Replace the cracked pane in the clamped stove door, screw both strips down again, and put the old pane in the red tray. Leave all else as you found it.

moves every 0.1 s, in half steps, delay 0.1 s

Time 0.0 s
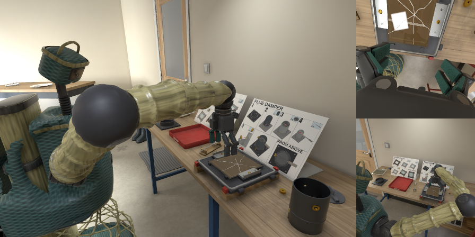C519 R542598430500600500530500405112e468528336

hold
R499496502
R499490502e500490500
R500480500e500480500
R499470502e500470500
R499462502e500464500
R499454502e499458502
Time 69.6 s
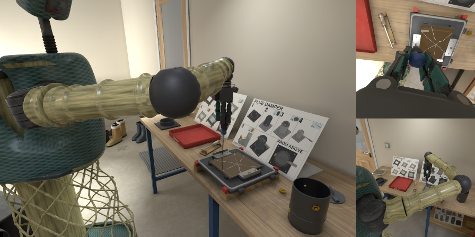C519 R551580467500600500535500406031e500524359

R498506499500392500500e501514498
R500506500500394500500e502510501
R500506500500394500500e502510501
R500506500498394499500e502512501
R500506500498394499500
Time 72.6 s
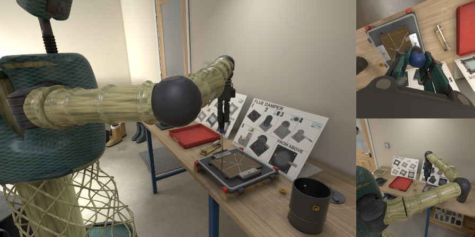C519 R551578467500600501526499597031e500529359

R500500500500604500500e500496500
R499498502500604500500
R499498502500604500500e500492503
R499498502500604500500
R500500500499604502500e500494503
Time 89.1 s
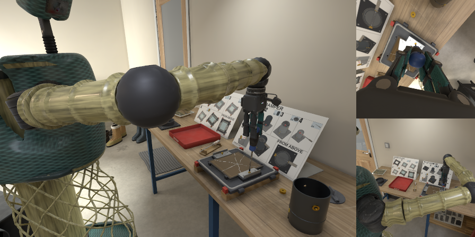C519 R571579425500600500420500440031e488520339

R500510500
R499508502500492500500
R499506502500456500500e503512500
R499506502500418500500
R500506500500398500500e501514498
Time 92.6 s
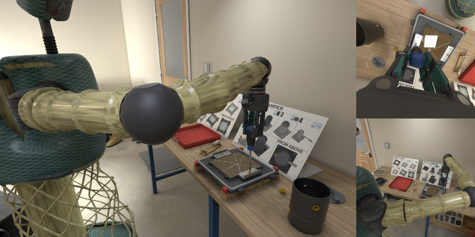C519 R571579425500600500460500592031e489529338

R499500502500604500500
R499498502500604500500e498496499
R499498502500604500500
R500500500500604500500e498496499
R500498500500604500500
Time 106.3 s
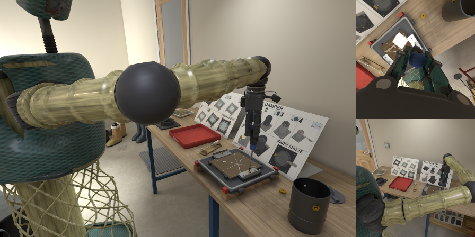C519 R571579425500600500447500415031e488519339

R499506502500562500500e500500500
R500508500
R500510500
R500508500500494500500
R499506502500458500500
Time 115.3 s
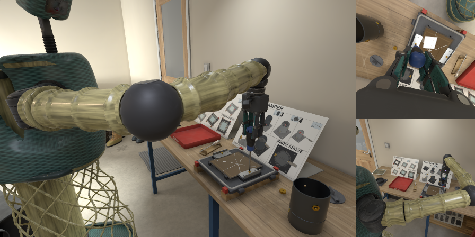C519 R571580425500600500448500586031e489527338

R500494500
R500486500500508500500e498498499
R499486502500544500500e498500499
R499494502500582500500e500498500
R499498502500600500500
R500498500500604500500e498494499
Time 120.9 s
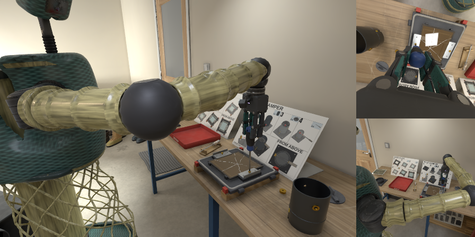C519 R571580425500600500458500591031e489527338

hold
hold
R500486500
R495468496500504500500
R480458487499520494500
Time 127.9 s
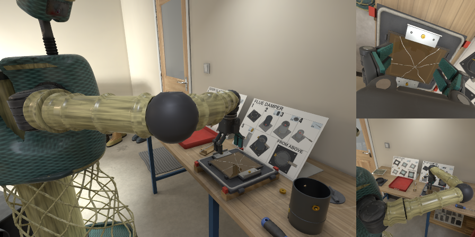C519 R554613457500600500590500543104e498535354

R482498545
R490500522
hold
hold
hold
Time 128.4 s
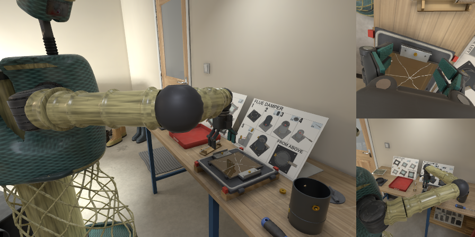C519 R551613468500600500590500543104e501533361

hold
R499520502
R500542500
R502550501
R502544501
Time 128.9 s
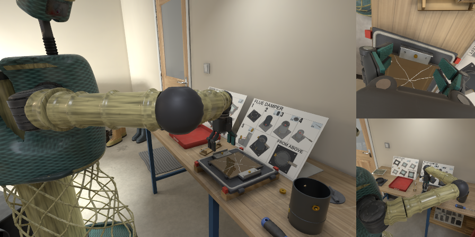C519 R550617468500600500590500543104e502535361

R499536502
R499526502
R500512500
Re500510497
hold
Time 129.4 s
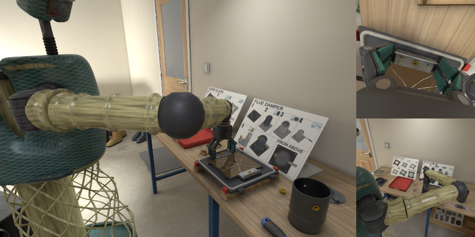C519 R551626468500600500590500543104e502538362

R499500502
hold
R500498503500500500480
R500498500
hold
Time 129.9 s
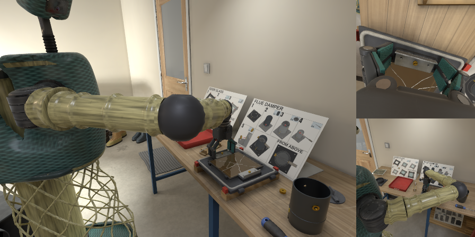C519 R551626468500600500590500543102e502539362

hold
hold
hold
R500494500
R500488500
R499484502
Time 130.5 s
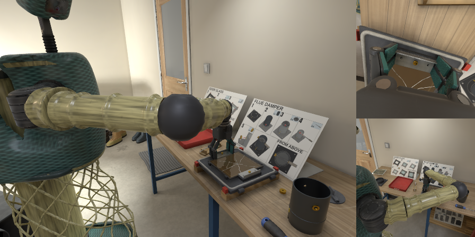C519 R551625468500600500590500543090e502539362

R499486502
hold
R502496501
hold
R500498500
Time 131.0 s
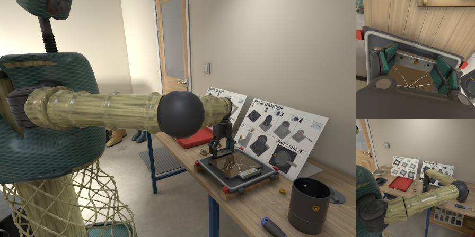C519 R551623468500600500590500543090e502537362

hold
R500496500
R500478503
R502458507e500480503
R507438523e505474517
R515432543e511474534
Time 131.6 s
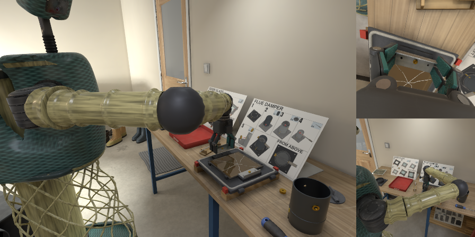C519 R551617469500600500590500543090e502535362

R524446566e520478562
R530474583e525492581
R531506589e526510592
R530532581e521520586
R522562559e514534565
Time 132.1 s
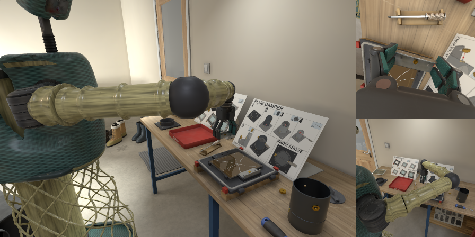C519 R559609488499600500590501543090e508532379

R516582538
R508594525
R505592517e502556522
R502578510e502556517
R500562503e499542507
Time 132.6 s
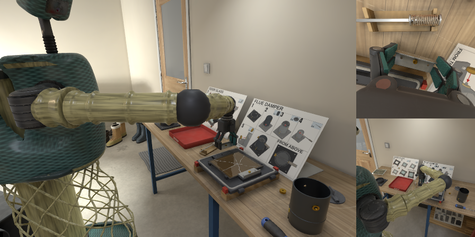C519 R562632497499600500590501543090e510543393

R500540500
R498528499
R500510500
hold
R500500500
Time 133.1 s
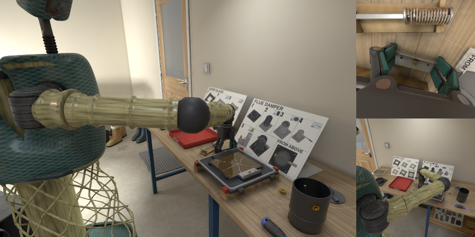C519 R562640497500600500590500543090e510549395

hold
R500500500500502500514
hold
R500500500500500500500
hold
hold
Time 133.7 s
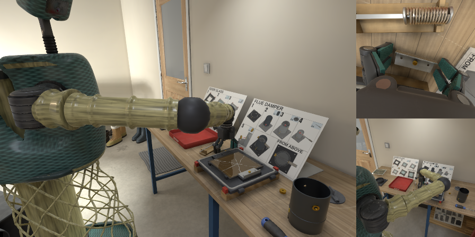C519 R562640497500600500590500543104e510549395

hold
R500476500
R504450495500506500500e500474490
R517426485499522502500e500464487
R530418475499540502500e500456487
R547416464497560500500
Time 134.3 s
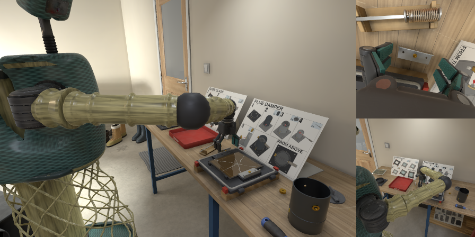C519 R564631496500600500593500536104e510544393

R556422453496574502500e498464486
R558430447496580502500e497470485
R553438443496582502500e497470485
R548446441496584499500e497470482
R540456437496584499500e494474475
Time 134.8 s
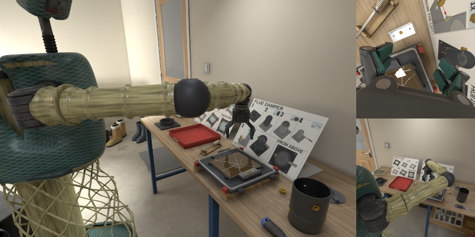C519 R578610483498600498595501470104e509534388

R533470434496584499500e492480468
R523484434496584499500e492484465
R514496432496584499500e490488458
R507504431497584497500e488490452
R497510431497584497500e484494443
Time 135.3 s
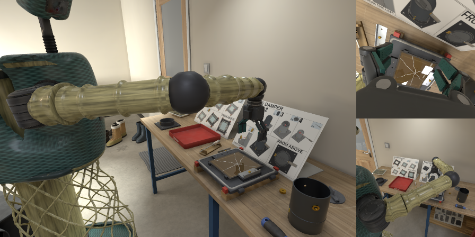C519 R585604465497600497545499411104e507529379

R488516429498584499500e484498441
R482522427500584497500e478500431
R476524427500584497500e475500429
R470524425500584497500e470498425
R465520426500584497500e468496425
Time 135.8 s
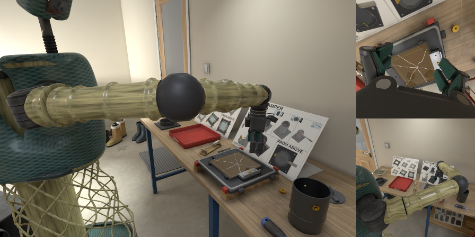C519 R582608445498600498467497406104e502528362

R462516429500580497500e465494428
R464512433501574498500e466496434
R472504449501558498500e470498445
R479502465501540498500
R490502484500520500500
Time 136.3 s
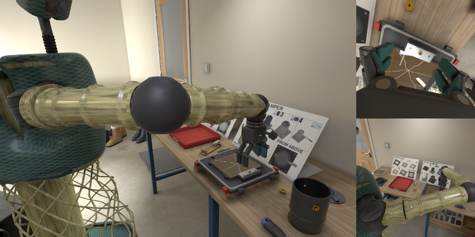C519 R572612427500600500414500449104e492527343

hold
R500500500
R498500499
R500502500
R499520502
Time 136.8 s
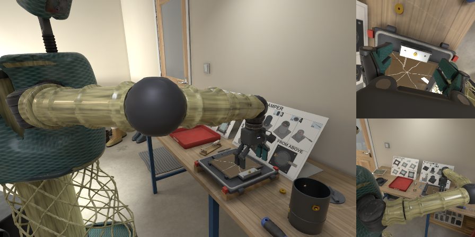C519 R571613425500600500410500457104e491526341

R499542502
R500550500e505526504
R500542500e505524504
R500534500e502516501
R499524502e502512501
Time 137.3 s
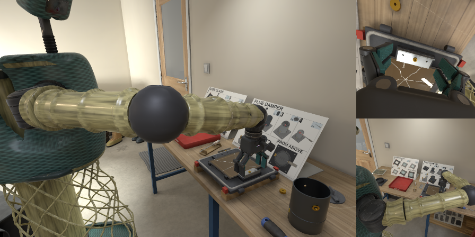C519 R571622425500600500410500457104e492531342

R499514502
hold
hold
R499500502500500500480
hold
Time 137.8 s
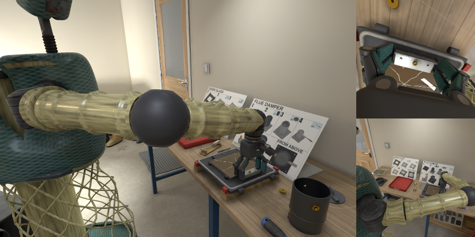C519 R571626425500600500410500457104e492532342

hold
hold
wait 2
R500496500
R500488500
R500484500
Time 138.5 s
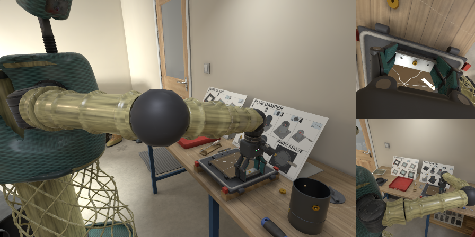C519 R571626425500600500410500457090e492532342

R499484502
R499490502
hold
hold
R501476498
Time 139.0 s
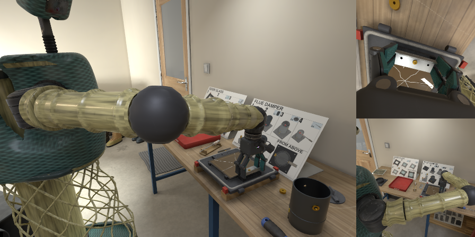C519 R571623425500600500410500457090e492531342

R500452490e492484488
R502436466
R502438437
R505460420e465486451
R505496414e468506454
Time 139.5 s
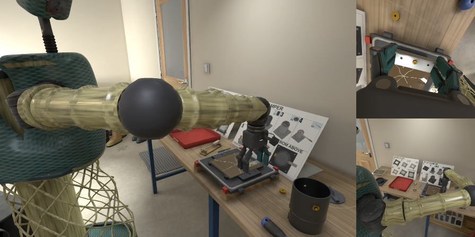C519 R571611417500600500410500457090e488525336

R504544428e478520467
R504576447e489532481
R503592461e498546490
R499592469
R498580478
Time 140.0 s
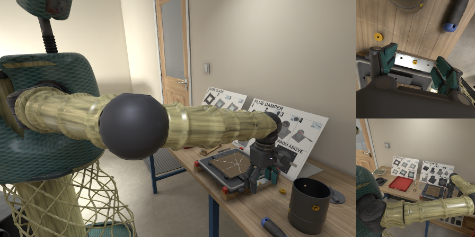C519 R572624400499600500410499457090e483532328

R499562489
R500544497e503526503
R500526503e502522501
R500512503e500510500
hold
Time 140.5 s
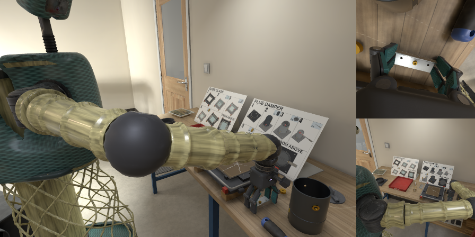C519 R572640396500600500410500457090e483539329

R499500502
hold
R499500502500500500514
hold
hold
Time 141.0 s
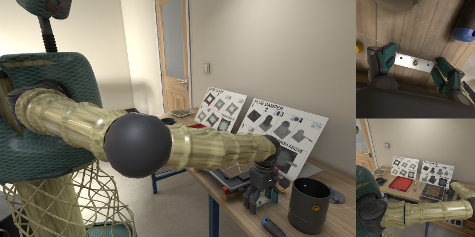C519 R572640396500600500410500457101e483539329

hold
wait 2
R499474502
R497448503500500500460
R495422509500500500460
R493412515500500500460e492460494
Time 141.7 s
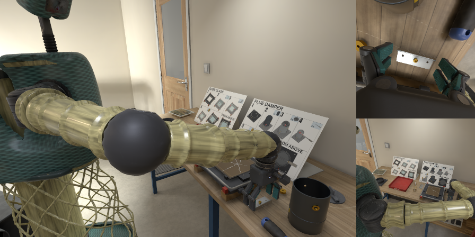C519 R572635397500600500410500457100e483537328

R493424515500500500460e494470495
R493448512499500502474e495484496
R497474507e498492499
Re500498500
R500500503
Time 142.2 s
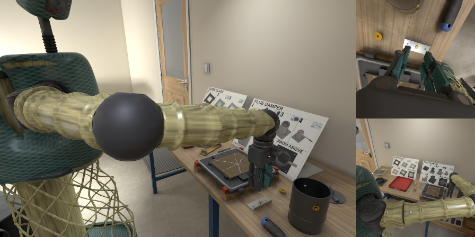C519 R570618400500600500410500457035e481530327

hold
hold
Re504468511
Re505438519
Re507434523
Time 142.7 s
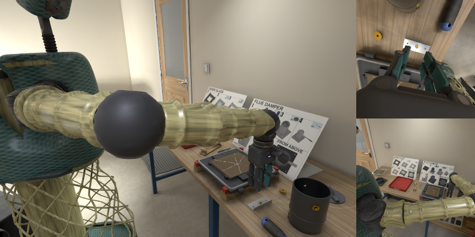C519 R570619400500600500410500457035e482527328

Re507434526
R498498499e508432532
Re508432537
Re507432542
R500498500e509434546
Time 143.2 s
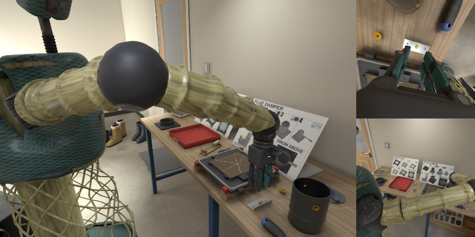C519 R570619400500600500410500457035e484509336

Re510436552
Re509438553
R500498500e507444555
Re508448557
Re507448562
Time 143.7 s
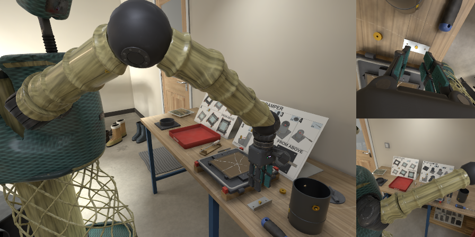C519 R570619400500600500410500457035e486492349

R500498500e507450565
R498498499e507456565
Re506460566
R500498500500502500500e506466566
Re506470566
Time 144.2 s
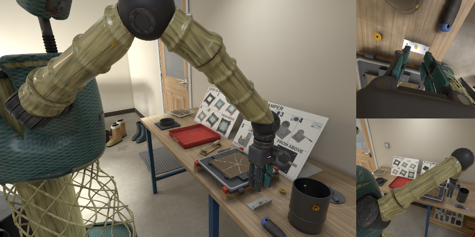C519 R570619400500600500410500456035e488480366

Re506474566
Re506476566
R498498499e504480565
Re504484565
hold
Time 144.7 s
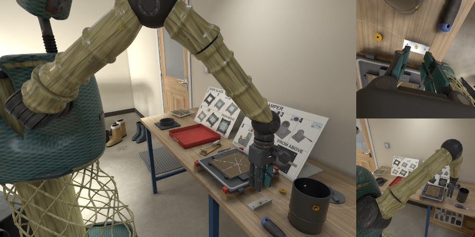C519 R570618400500600500410500457035e490473384

Re502496522
hold
hold
R489486514501500496500
R475470528503500490500
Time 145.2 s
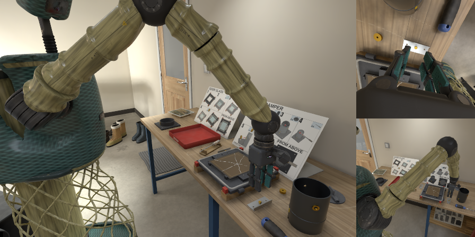C519 R570618400500600500410500457035e490472390

R459454544507500485500
R449448557511500480500
R443456567512500476500
R437472572513500474500
R434496575513500474500
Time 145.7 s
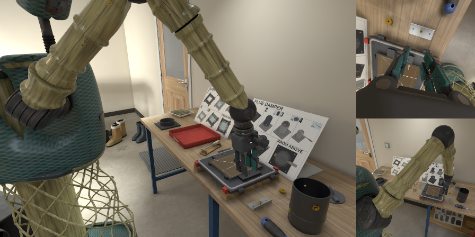C519 R560608413516598507411517458035e479456393

R436516574513500474500
R439532569513500477500
R447538560512500479500
R461534546508498483500
R474524533506498489500e512512530
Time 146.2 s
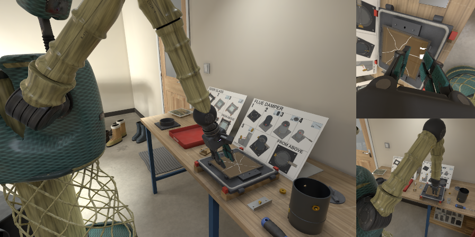C519 R544612432538591518418542461035e475450404

R486512517e506506515
hold
hold
hold
R500518503
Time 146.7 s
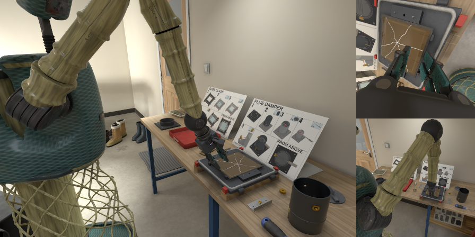C519 R540616436542588520420547462035e477452408

R501534508
R505538509
R505532509500498500500
R507518508
R506504505501500498500
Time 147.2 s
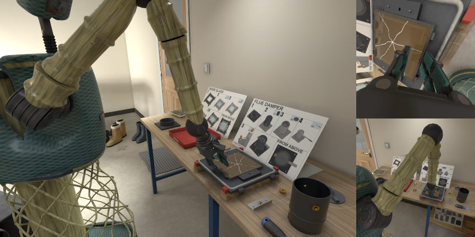C519 R541623438542589520420547461035e482458410

R506494502501500496500
R503488503502500494500
R503482503505500491500
R502480501507500488500
R502476501509500482500
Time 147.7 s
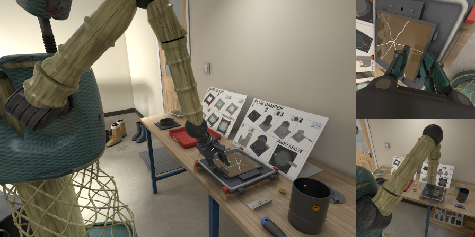C519 R542622439545586522422550462037e482458409

R502472501512500476500
R502470501514500470500
R503470500516500467500e508510465
R502472501518500465500
R502472501518500465500
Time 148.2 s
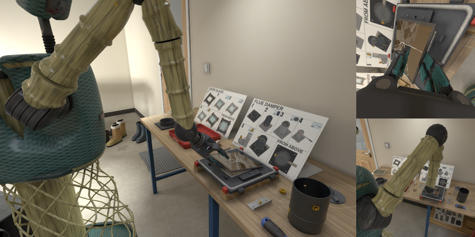C519 R542615438563571531436570469036e481457402

R503470503516498467500
R505468504515498471500
R506476505512500479500
R508488506506500487500
R512498507503500493500
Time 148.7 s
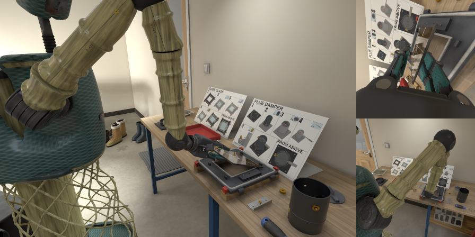C519 R543607439579547539458588480035e485463391

R514504508
R515508507e508510512
R515508507
R514508508
R511506509
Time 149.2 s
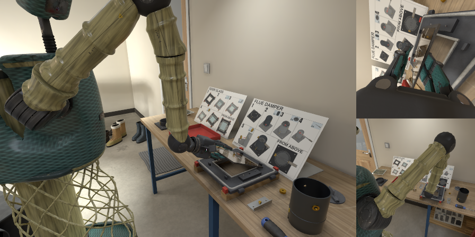C519 R546608441581544539460590481035e487466392

R508504506
hold
hold
hold
R500498500500500500465
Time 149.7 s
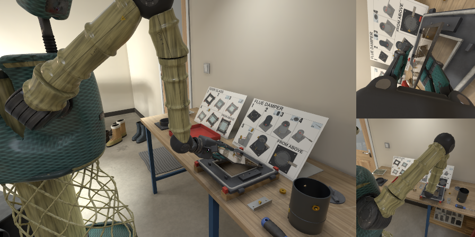C519 R548609442581544539460590481035e488467393

hold
hold
hold
hold
hold
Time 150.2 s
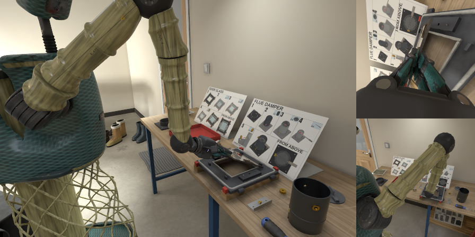C519 R548609441580545539459589481004e487467393

hold
hold
R500480500
R496464499
R491450498500502497500
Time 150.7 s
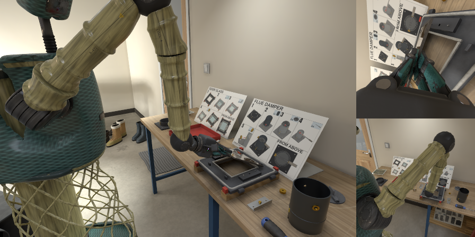C519 R548607441580545539459589480004e486465393

R488446496500506500500
R487440494500512500500e456444516
R485440496500516500500e453444526
R487450497502514501500e457452527
R490464497502512501500e468466523
